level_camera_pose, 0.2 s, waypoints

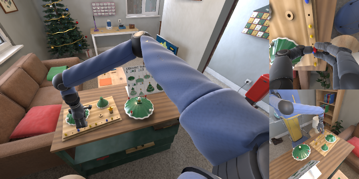R -353 689 448, -1 100 0, 24 1 -97, 1, tips 0 -14 158, 15 10 160, -15 9 160. Camera 793, 0 65 76, 100 0 0
R412672362499600500524501403001t500500500i500500500m500500500

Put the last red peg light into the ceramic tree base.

R437667369500600500507500400000t500503498i500499499m500497499
